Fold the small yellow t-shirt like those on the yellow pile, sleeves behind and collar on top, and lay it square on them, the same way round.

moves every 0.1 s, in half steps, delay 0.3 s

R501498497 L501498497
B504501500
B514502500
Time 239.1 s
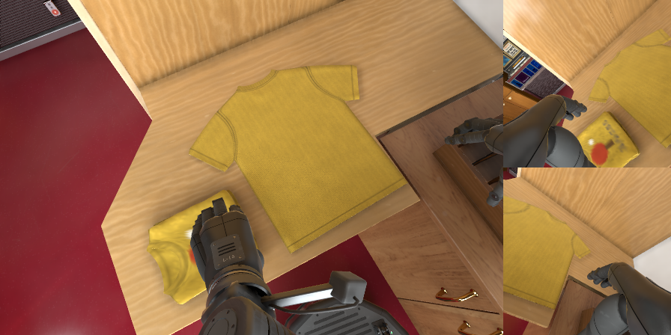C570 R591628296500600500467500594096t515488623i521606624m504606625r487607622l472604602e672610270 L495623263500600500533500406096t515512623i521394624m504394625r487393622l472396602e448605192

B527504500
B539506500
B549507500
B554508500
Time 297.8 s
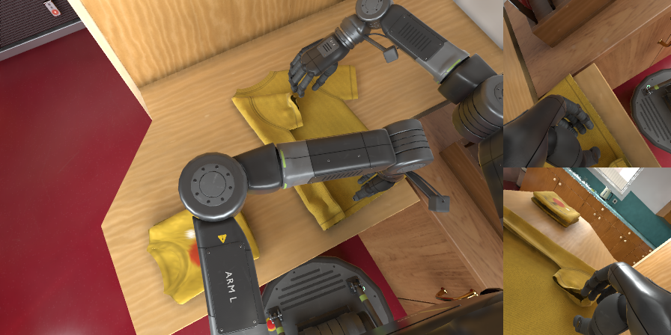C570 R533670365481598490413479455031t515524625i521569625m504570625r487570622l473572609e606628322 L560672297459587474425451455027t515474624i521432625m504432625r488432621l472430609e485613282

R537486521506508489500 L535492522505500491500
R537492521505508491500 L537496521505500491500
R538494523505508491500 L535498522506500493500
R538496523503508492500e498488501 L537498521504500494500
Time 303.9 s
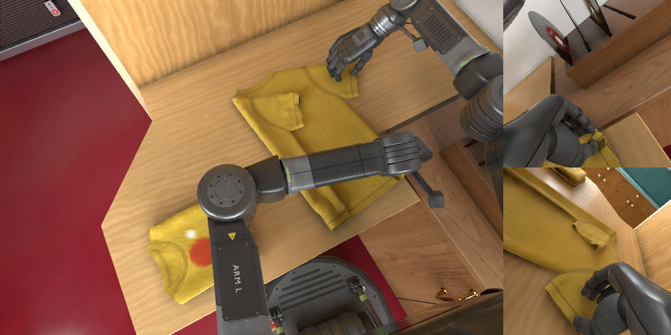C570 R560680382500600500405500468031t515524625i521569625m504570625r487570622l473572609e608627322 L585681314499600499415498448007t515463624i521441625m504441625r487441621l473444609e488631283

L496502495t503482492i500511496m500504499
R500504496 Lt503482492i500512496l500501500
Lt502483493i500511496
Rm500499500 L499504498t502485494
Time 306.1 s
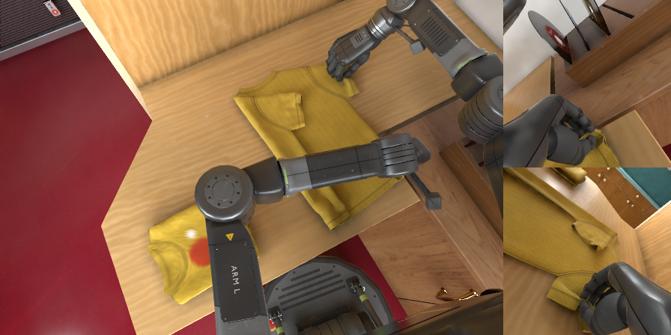C570 R559681382500600500405500468000t517545619i521559623m504560623r487561622l472564610e608628322 L584681313499600500415499448000t516457622i521442626m504444624r487446620l473446609e488631283

R492504492t501514494i499488496m500496499r500498500l500497500 Lr501501500
R491506493t501516494i499487496m500495499r500497500l500497500
R491506495t501516493 Lr500501500
R491506495
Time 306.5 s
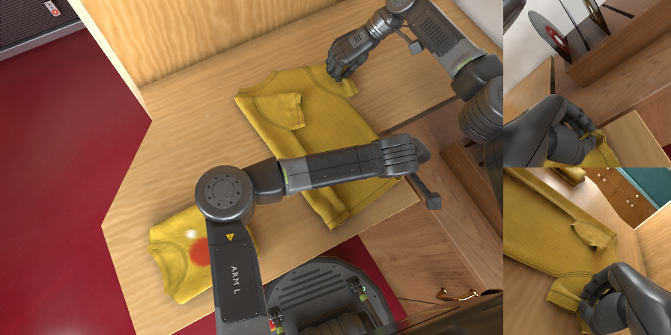C570 R558681381500600500405500468000t517544620i521558624m504557623r487558622l472560610e608628322 L584681313499600500415499448000t516457622i523442626m504444625r487447620l472447609e488631283

Rt502517492i500485495m501494498r500498500l500498500 Lr500501500
R496504495t502518492
Lr500501500
Ri499485494m500494498r500498500l500498500
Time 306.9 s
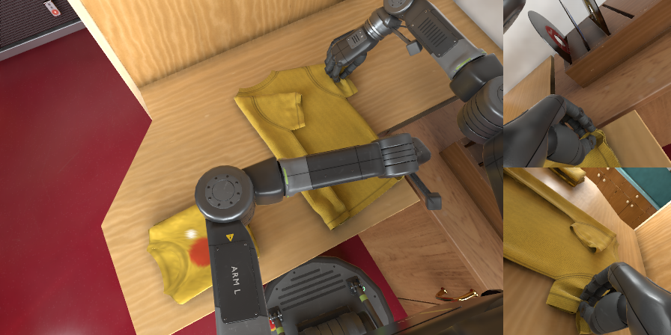C570 R557681381500600500405500468000t516544621i520558625m504556624r487555622l472557610e608628322 L584681313499600500415499448000t516457622i523442626m504444625r488448621l473447609e487631283

Rt501519491i499484494 Lr500501499
Lr500502499
Rt501520491
Rr500499500l501499500 Lr500501500
Ri498483494m501495498
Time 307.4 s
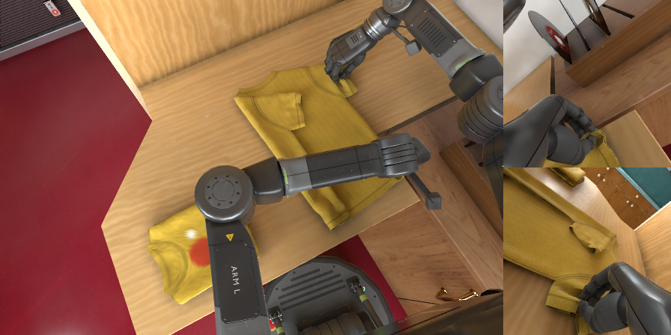C570 R556681381499600500405500468000t517544621i521558625m504553624r487552622l472554610e608628322 L584681313499600500415499448000t516457622i523442626m504444625r488449620l473447609e487631283

Rt501521490i498483493r500499500
Rl500499500
Ri500482493m500494498r500499500
R498502496m500494497 L498500496
R498494494501500497500i499482493 L497494497501498497500
R497486493r500499500l500499500 L496488495
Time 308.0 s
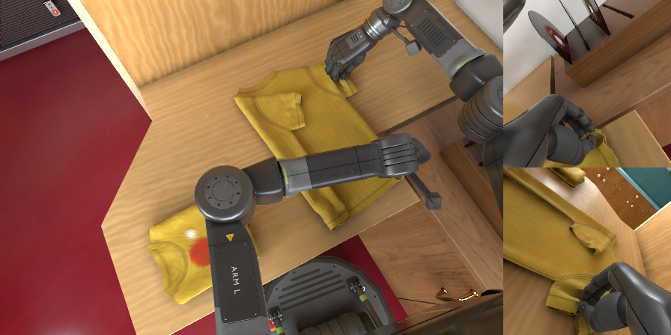C570 R556680381499600500405500468000t517544622i520558626m505553624r487551622l473553610e608628322 L584681313499600500415499448000t516457622i523442626m504444625r488450620l473447609e487631283

R494478492503500497500 L496484495503500497500
R492470490503498497500 L495482493503500497500
R489468489502498495500t501522490 L493480494503500497500
R486468488500498496500 L492480492502500495500
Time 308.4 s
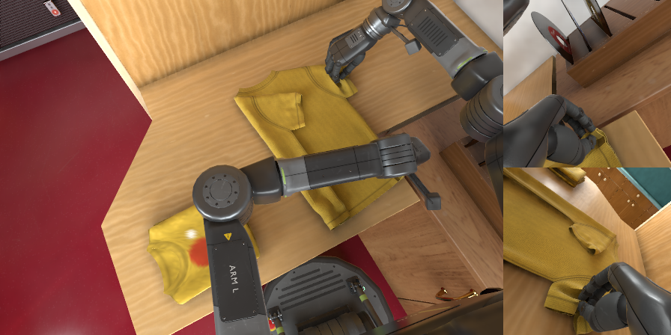C570 R556679381501600500405501468000t517544622i522558626m504552624r487550622l472552610e609627322 L584680313500600500415500447000t516457622i523442626m504444625r488450620l473447609e487631283

R484466487502496495500t501522489i498481492 L491478493502500495500
R480464484502496495500m500494497r500499500l500499500 L488478492504500494500
R478464483503496492500 L487476490506500493500
R474464480503496492500i499480492 L486478488505500491500
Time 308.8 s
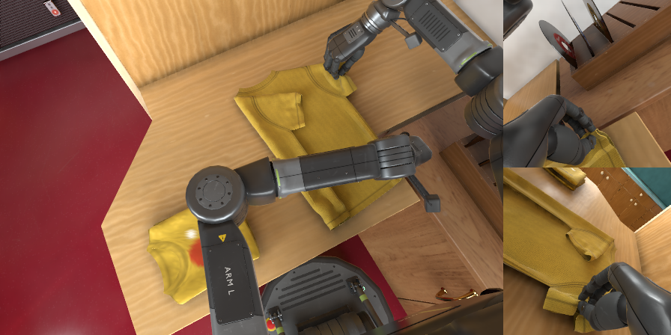C570 R554673379504600502406504466000t517545622i522558626m504552624r487549622l472551610e609624322 L583677312503600502415503447000t516457622i523442626m504444625r488450620l472447609e484630282

R472466479504494490500 L484478487505500491500m500508497
R468466476504492490500t502522489 L483478485506500489500
R466468475505492487500 L480480484508500488500
R462472472505492487500e467472494 L479482485508500488500t502477489
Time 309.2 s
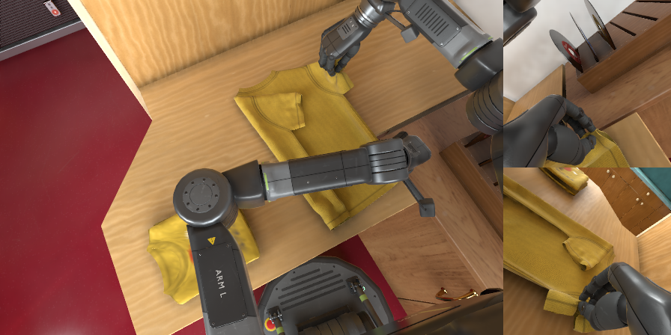C570 R550667377508600504407509464000t516545622i520558626m503552624r487548622l472550610e607620322 L581672311508600505415509447000t516457622i523442626m504444625r488450620l472447609e480630281

R460476471507492486500 L478486483507500486500
R460480471507492486500 L476488484509500485500e458514478
R459484470507492486500 L475490482509500485500i497518493
R457488470507490486500 L475494482509500485500
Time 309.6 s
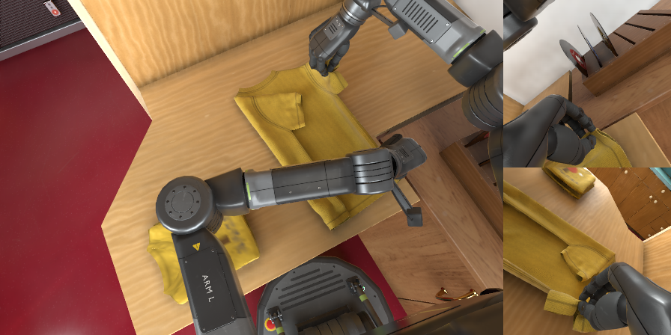C570 R543661372517598508411519459000t516545622i520558626m503552624r487548622l472550610e602615321 L577669309516598510417519448000t517457622i523442626m503445625r488450620l472447609e473631279

R457496470507490486500 L475498482509500485500
R457502470509490485500 L475500482509500485500m501508496l500501500
R459506470509492485500 L475502482509500485500
R462508471507492486500 L478506483509500485500
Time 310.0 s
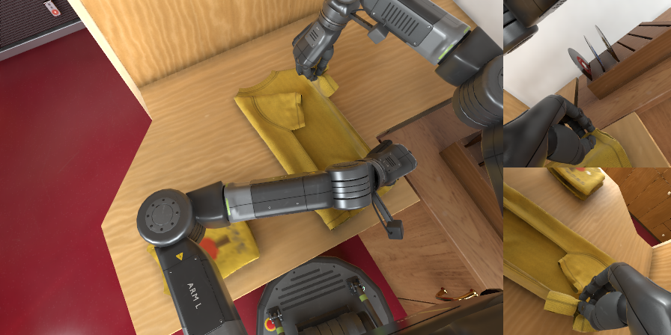C570 R535659367525596514416529455000t517545622i520558626m503552624r487548622l472550610e596611320 L573667306526595516419530449000t516457622i521442626m503445625r488450620l472447609e464635274

R465514474508492488500 L480510484508500488500
R466518475509492490500 L481514486508500488500
R468522476507492491500 L484514487506500489500
R474524479505494491500 L485516489507500491500
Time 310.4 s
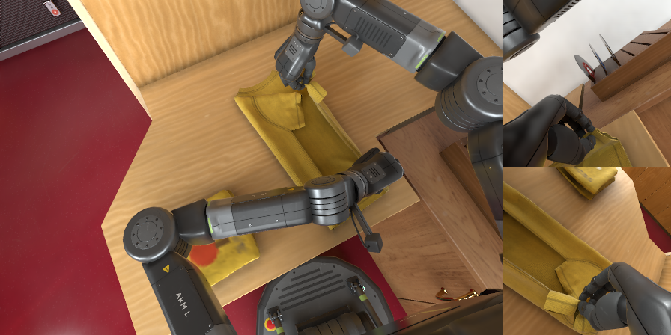C570 R527660362534592521422540452000t517545622i520559626m503552624r487548622l472550610e588610318 L568668303535591522423541452000t516457622i521442626m504445625r488450620l472448609e457642268

R477526481505494491500 L486516488505500491500
R480528484506496493500 L489518489506500493500
R483528485504496494500e475508491 L492516490504500494500
R486526488503496497500 L492516492504500494500
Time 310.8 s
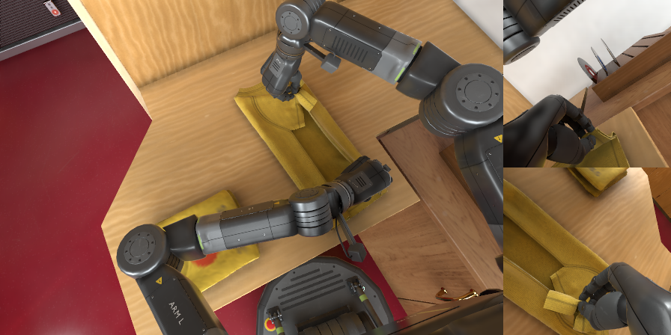C570 R521665359539588526427547450000t517545622i520559626m503552624r487548622l472550610e581611316 L565671301541587526426549454000t516457622i521442626m504445625r488450620l472448609e452650261

R489524489503498497500 L495516493
R492524490503498497500 L495516493503500497500
R494522492 L496514495
R496518495502498499500 L497512497501500497500
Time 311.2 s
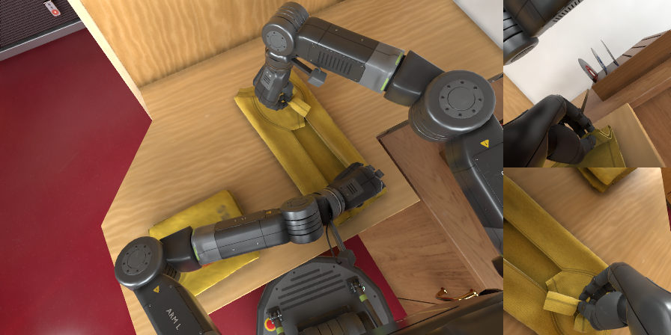C570 R518670357541586530430551450000t517545622i520559626m503552624r487548622l472550610e577613315 L563674300545585528428553455000t516457622i521442626m504445625r488450620l472448609e449655256

R498516494 L499508498
R498510496 L501506497
R501504497
R501498497502500499500
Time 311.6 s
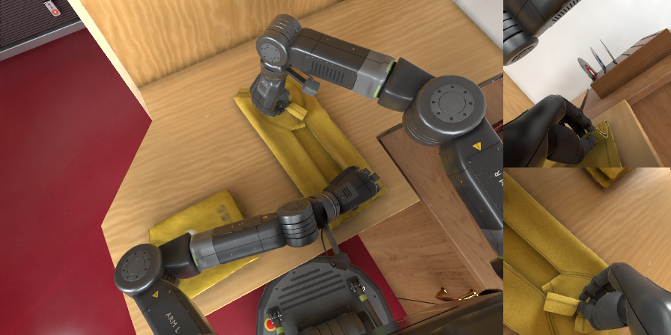C570 R516675356542585531432553449000t517545622i520559626m503552624r487548622l472550610e575615314 L562677299547583529429555456000t516457622i521442626m504445625r488450620l472448609e448658253

hold
hold
hold
R502498499
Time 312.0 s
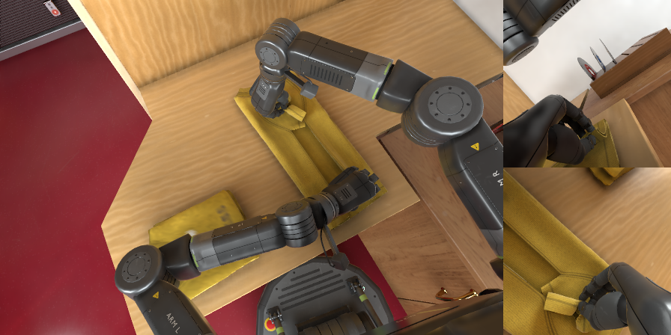C570 R516676355543585532432553450000t517545622i520559626m503552624r487548622l472550610e575616314 L562678299547583529429555456000t516457622i521442626m504445625r488450620l472448609e448659252

hold
R504498498
R504498498
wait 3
R498496496
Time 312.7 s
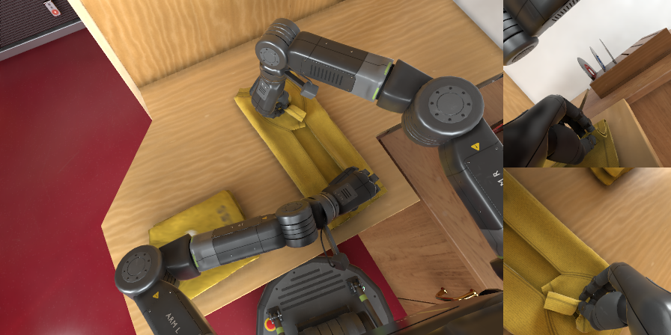C570 R517676356543584532432554450000t517545622i520559626m503552624r487548622l472550610e575616314 L562678299547583529429555456000t516457622i521442626m504445625r488450620l472448609e448659252

R495496493e490512498
R490496491498500501500e487516495
R490496491e486514493
R490496491e484510494
R492496492e487508495
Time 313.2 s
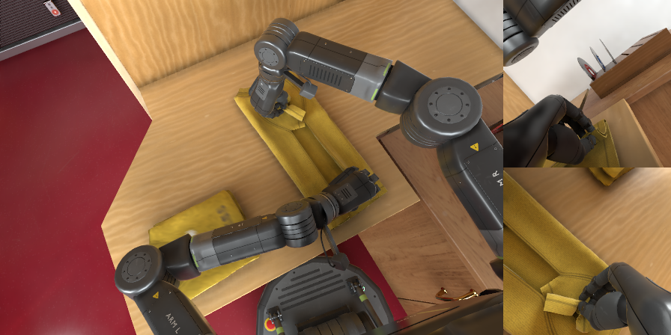C570 R516676355543585532432553450000t517545622i520559626m503552624r487548622l472550610e575617314 L562678299547583529429555456000t516457622i521442626m504445625r488450620l472448609e448659252

R498498494
hold
hold
hold
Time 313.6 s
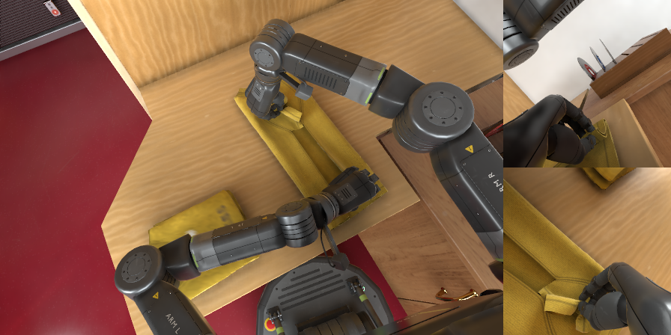C570 R514676354543585531432553449000t517545622i520559626m503552624r487548622l472550610e572619313 L562678299547583529429555456000t516457622i521442626m504445625r488450620l472448609e448659252

R501496497500498500500t502518491i499482493m501496498r500502500l500502500 L502498499500500504500t502480491i499516494m501506497r500499500l500498500
R501494497t500503497i500493497m501504500r500507500l498508500 L502496499495500509500t501494497i500506497m500499499r500492501l499494501
R500492496t499486502i501506499m501512501r499520502l499518500 L502492499491500515500t500511501i500495499m500490500r500489501l499486501
R501492497t498480502i501511499r500515500l499518500 L502492499489500520500t499517502i500490499m500488500r500484501l500484500
R501492497499500503500t498478503i500513500m500515502l501513500 L504494498486500523500t499519502i500489500m500488500r500488501e512436545
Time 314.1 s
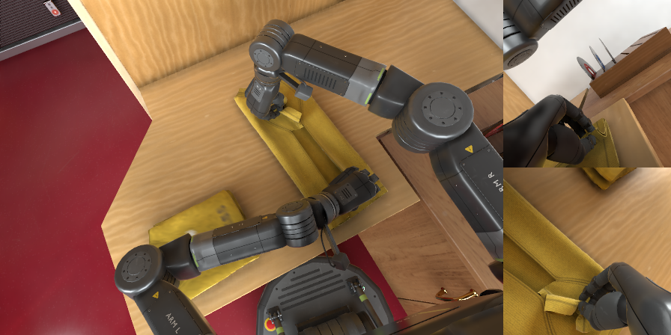C570 R513676354543585531432553449000t517545622i520559626m503552624r487549622l472551610e572619313 L562678299545584529428554455000t516457622i521442626m504445625r488450620l472447609e448659252

R499492498t499488501i500507500m500508501r501506499 L504496498484500524500t499512501i500493500m500495500l501493499
R498492494496500506500t500496500 L502496499483500527500t500504500i500498500
R495492493495500509500i500499500 L499496498482500529500i500501500l500499500
R495488493494500511500t500501500 L494496496481500532500t500499500
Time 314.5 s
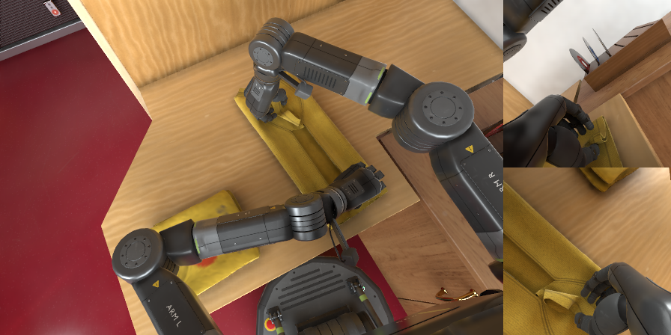C570 R513674354542585531432552449028t515525624i521569625m504567625r487565622l471570610e572618313 L562678299534592521422540452026t515473624i521432625m504432625r488433621l472431609e450650259

R493482494492500512500 L491496493480500530500
R495478493488502514500 L487494490483500527500
R498474494485504517500 L484490487486500523500
R507474497483504522500 L479486485492500516500
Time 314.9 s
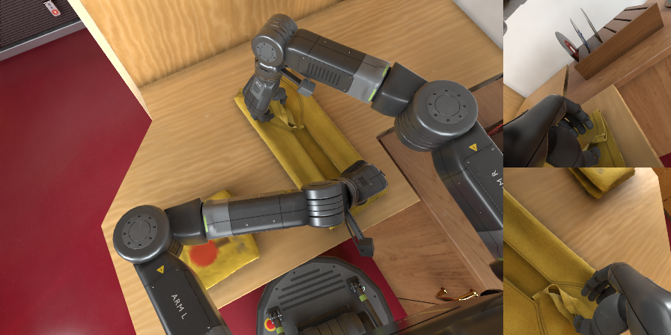C570 R511673353537589528429546447030t515524624i521569625m504569626r488570622l472571610e573618314 L560677298515598509416517448028t515475624i521432625m504432625r488432622l472429609e455637267

R515474500482502525500 L478482483495500509500
R526476506481502527500 L476476484
R532478508479502528500 L476472484
R538482512479502528500 L477466486
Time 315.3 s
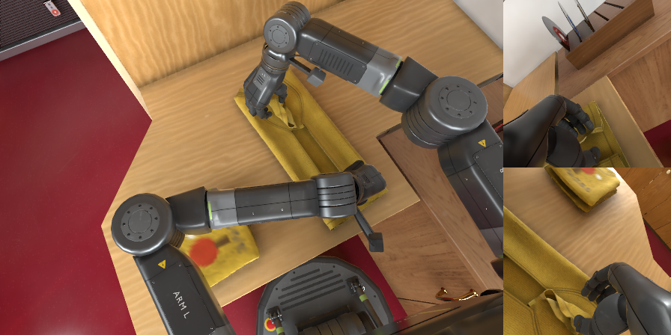C570 R511669352525595518423531444030t515525624i521569625m504569626r488570622l472571610e577618315 L556676296501600501415501447027t515474624i521432625m504432625r488432622l472430609e458628271

R540488512479502528500 L481464486
R538492512481502527500 L485466489
R533496510482500525500 L489472489e487476490
R525500507484500520500 L492478492
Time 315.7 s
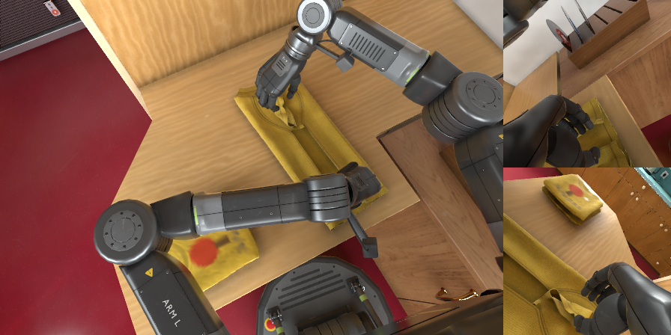C570 R516665354507600505419508442030t515525624i521569625m504569626r488570622l472571610e589621319 L551670293501600501415501447027t515474624i521432625m504432625r488432622l472430609e453625268

R519502505488500514500 L494484496
R510500502494500507500 L497490497
hold
hold
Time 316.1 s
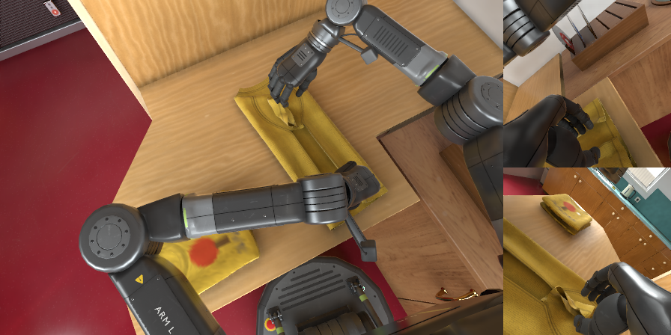C570 R522665355491599494419489443030t515525624i521569625m504569626r488570622l472571610e597627321 L549665291500600501415501447027t515474624i521432625m504432625r488432622l472430609e451620266

R500498496500500500500
hold
hold
hold
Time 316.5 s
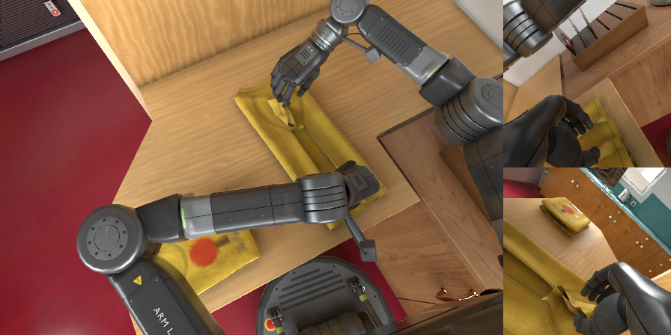C570 R522665356489599492419486443030t515525624i521569625m504569626r488570622l472571610e598628321 L549665291500600501415501447027t515474624i521432625m504432625r488432622l472430609e450620265

R496500495502502499500
R490504491503502497500
R486510488504504494500e496494500
R484514487506506493500
R485516489506506493500
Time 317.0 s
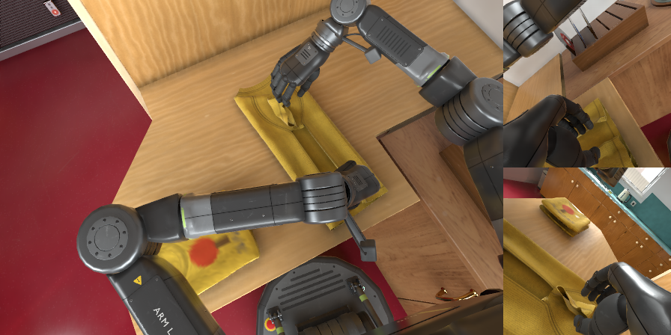C570 R522665355489599492419486444030t515525624i521569625m504569626r488570622l472571610e598628321 L549665291500600501415501447027t515474624i521432625m504432625r488432622l472430609e450620265

R487518490505506491500
R490518491505506491500
R492518492506508493500
R498516494506506493500
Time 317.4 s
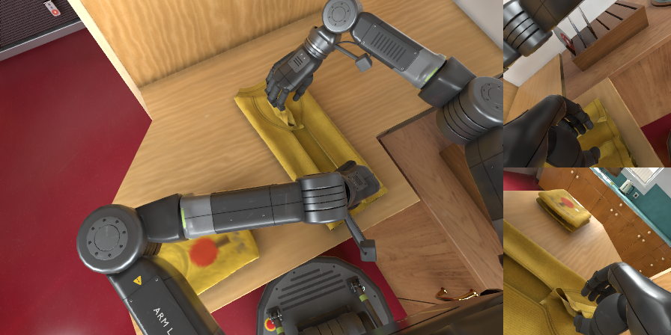C570 R519668354493600496416492446030t515525624i521569625m504569626r488570622l472571610e598628321 L549665291500600501415501447027t515474624i521432625m504432625r488432622l472430609e450620265

R499512498504504494500
R499506498
hold
R501498497
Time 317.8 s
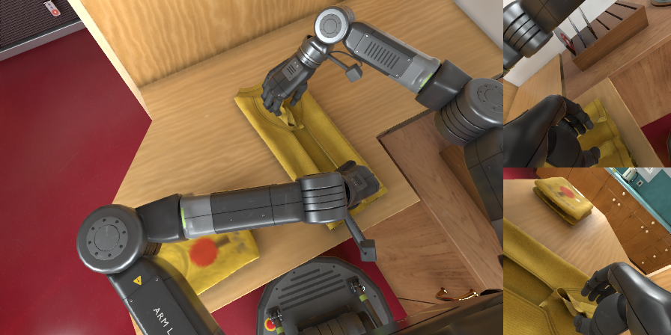C570 R518672353498600499414498450030t515525624i521569625m504569626r488570622l472571610e598628321 L549665291500600501415501447027t515474624i521432625m504432625r488432622l472430609e450620265

hold
hold
R502496499499502503500t500502500i500498500m500498500r500495500l501496500
R504498500497502508500t501508498i500496499m500497499
R507498501492500512500t500502500i500498500m500497500r500497499l500497499
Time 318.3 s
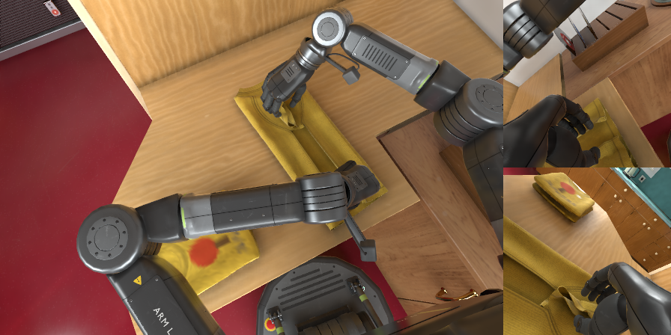C570 R518673353500600500413500450030t515525624i521569625m504569626r488570622l472571610e598628321 L549665291500600501415501447027t515474624i521432625m504432625r488432622l472430609e450620265

R509498505492500516500t500504499i500498499m500498499r500499499
R509500505490500517500t501510498i500495499m500497499
R510502504490500517500t500499500i500501500m500499500
R507504501491500515500t500505499i500497500m500498500
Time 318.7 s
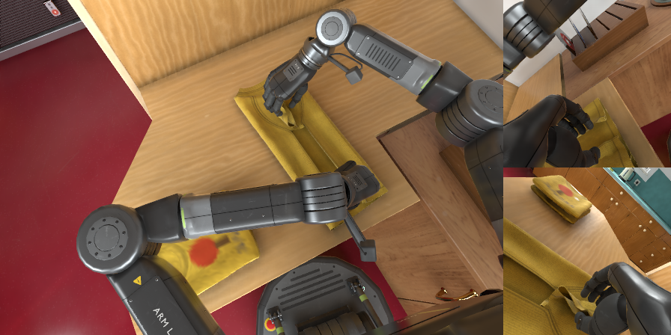C570 R518673353496600498413495451022t515529623i521566625m504567625r488565622l473567609e599630321 L549665291500600501415501447027t515474624i521432625m504432625r488432622l472430609e450620265

R506506500494500511500t499494502i500502501m500500501
R502508499t500502500i500499500r500496500l500496500
R502510499t500496501i500501500r500500501l501500500
R499508498r500501500
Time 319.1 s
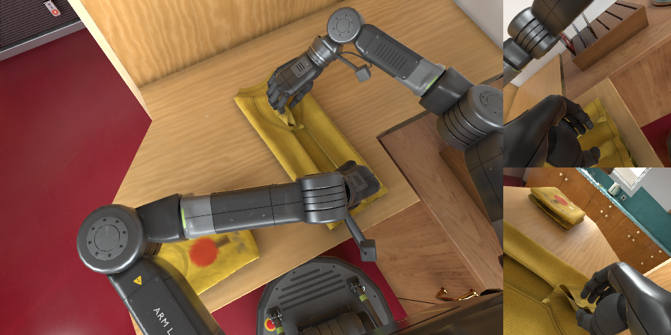C570 R519674354484598491414482452018t515532623i521565625m504565625r488565621l472567609e602634321 L549665291500600501415501447027t515474624i521432625m504432625r488432622l472430609e450620265

R498504496i500501501
hold
R501500497
hold
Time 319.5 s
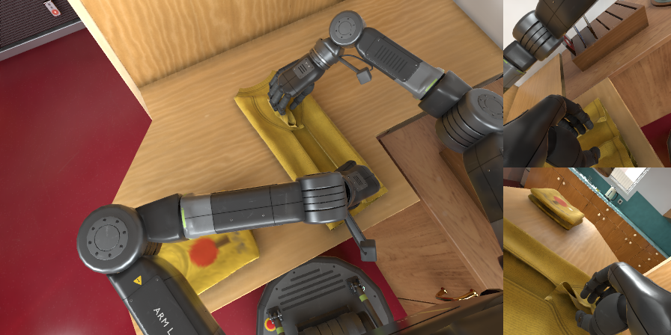C570 R520676354482598490415479452019t515530624i521564625m504565625r488565622l473566609e602636321 L549665291500600501415501447027t515474624i521432625m504432625r488432622l472430609e450620265

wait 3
R498498496i500498500m500499500
Rt500504501i500494500m500495500r500496500l500496500
R496498495i500494500
Rt500504500i500493500m500495500r500496500
R496498495t500506500i500493500m500494500r500496500l500496500
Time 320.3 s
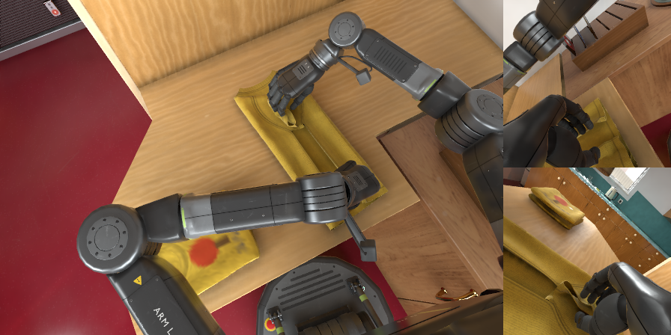C570 R519676354482598490415479452021t515529624i521565626m504565625r488566621l473567609e602636321 L549665291500600501415501447027t515474624i521432625m504432625r488432622l472430609e450620265

Rt500506500i500493500r500496500
Ri500493499m500494500r500496500l500496500
Rt500506500i500493499m500494500r500496500l500496500
Rt500506500i500494499m500494500r500496500
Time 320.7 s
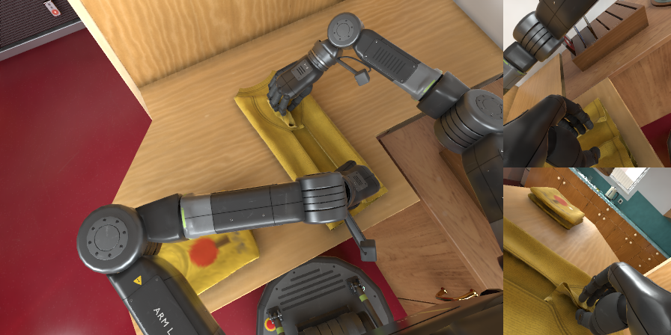C570 R519677354482598490415479452009t515534625i521557626m504558626r488561621l473563609e602636321 L549665291500600501415501447027t515474624i521432625m504432625r488432622l472430609e450620265

Rt500508499m500494499r500496500l500496500
Rt500508499r500496500l500496500
Rt501509497i499495498m500498499r500493500l500493500
Rt503520492i499489496m500496498r500493500l500493500
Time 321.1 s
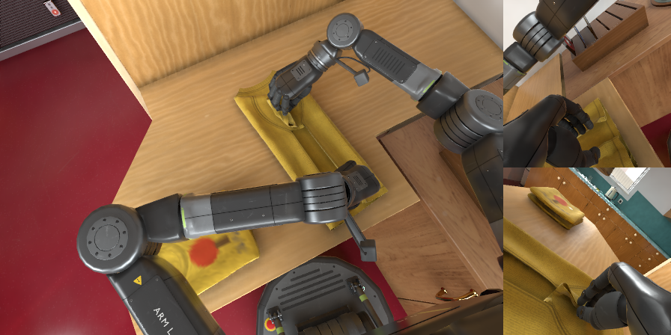C570 R519677354482598490415479452000t515539626i521552626m504551626r488556621l473558609e602636321 L549665291500600501415501447027t515474624i521432625m504432625r488432622l472430609e450620265

Rt504530486i498484493m501493496l500495500
Rt505532484i498483492m501492495
Rt505527486i497485493
hold
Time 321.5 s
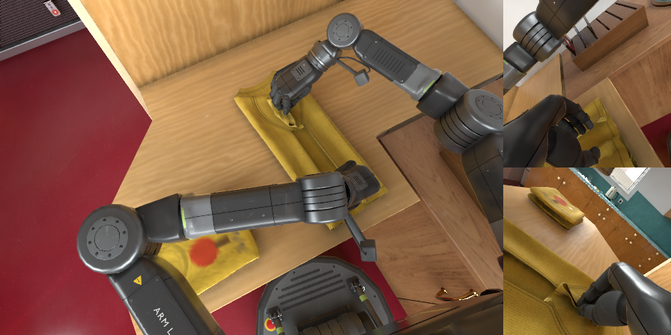C570 R519677354482598490415479452000t513542625i521548625m504548625r488549622l472551609e602636321 L549665291500600501415501447027t515474624i521432625m504432625r488432622l472430609e450620265

Rm501490495
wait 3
R498492496502500495500
R495486493506500489500
R490482491510498483500
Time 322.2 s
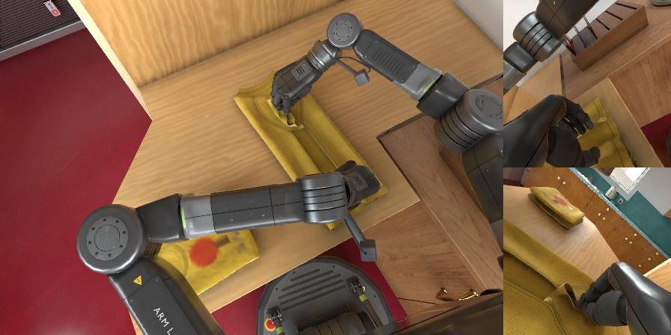C570 R519677354482598490415479452000t513548623i522546624m504550626r488547621l472549609e602636321 L549665291500600501415501447027t515474624i521432625m504432625r488432622l472430609e450620265

R487482490513498479500e474462500
R485486491514498477500e470460500
R485490491514498477500
R486496488514498477500
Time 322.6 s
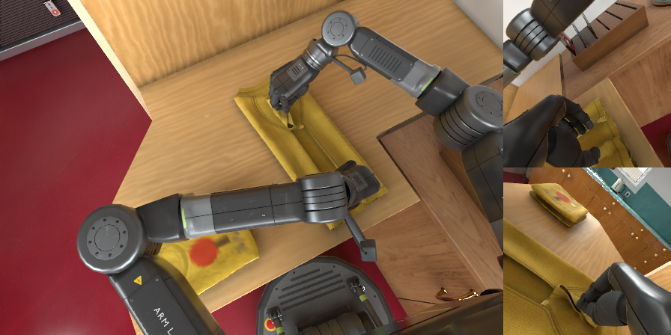C570 R518675353490599494414488450000t513548623i522546624m504550626r488547621l472549609e600634321 L549665291500600501415501447027t515474624i521432625m504432625r488432622l472430609e450620265

R485494489514498477500t502495502i499504501m500500499r500504500l500504500
R488494488511500480500
R490496491509500485500
Rt504508497i499495498m500496498
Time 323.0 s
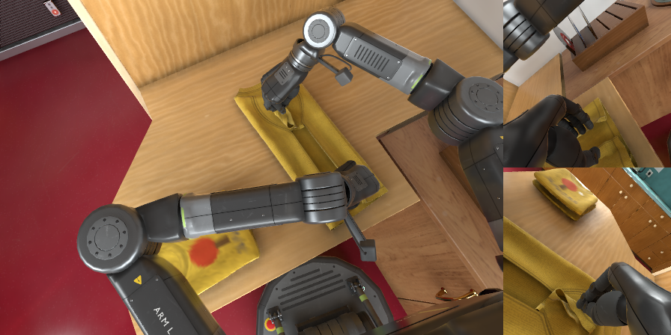C570 R515673352506600503414507449000t513548623i522546624m504550626r488547621l472549609e594627321 L549665291500600500415501447027t515474624i521432625m504432625r488432622l472430609e450620265

R498498496503500497500t503506498i500497499m500497499
Rt502499499i501500500m500499499
Rt502497500i501501500
Rm500499500
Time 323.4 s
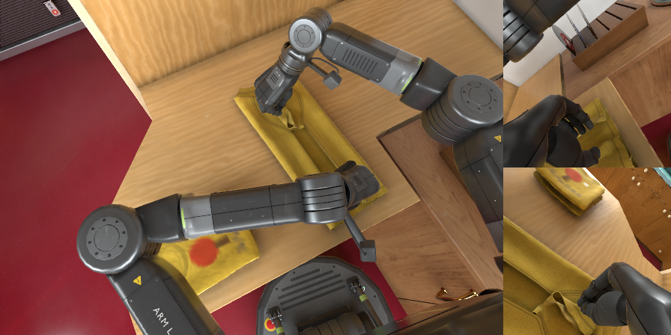C570 R514673351515599508415517450000t512547623i521549625m503552626r488550621l472553609e589624320 L549665291500600501415501447027t515474624i521432625m504432625r488432622l472430609e450620265

Rt501500500m500499500
R504496498498500505500t501497500i501503501m500502500r499503501l500503501
R506494500494502511500t501485502i501513503m500509501r500508501l498511502
R509492501490502517500t501476502i502523503m498525503r500520501l500520501
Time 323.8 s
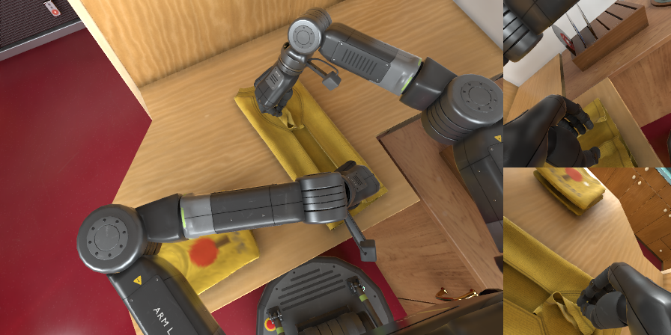C570 R514673351516598509415518450000t512546623i522550625m503552626r488551621l472553609e589623320 L549665291500600501415501447027t515474624i521432625m504432625r488432622l472430609e450620265

R512492502489502520500t501471501i501526500m500521500r500522500l500519500
R513492501488500523500i499518499r500516499l501513499
R516494502488500523500t501490499i498509498m501507497r500509499l501509499
R514496503487500521500m501505499r500505499l501506499
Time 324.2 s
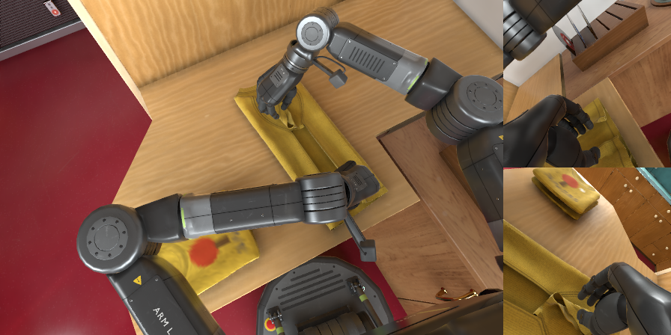C570 R514672351508600504414509450022t513530624i524566628m502567628r488563623l471567611e592625320 L549665291500600501415501447027t515474624i521432625m504432625r488432622l472430609e450620265

R513498499489500520500i499500499m501503500
R510500498490500517500r500502500
R510500498492500512500t500500501l500501500
R506500500494500507500t501501501i499499500
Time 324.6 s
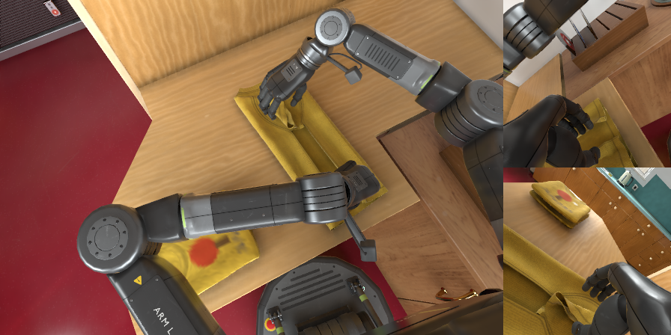C570 R516672351493600496414492450048t514515623i522579626m503578625r487577621l473579609e599630321 L549665291500600501415501447027t515474624i521432625m504432625r488432622l472430609e450620265

R504502498
R501504497
R501506497
R501508497
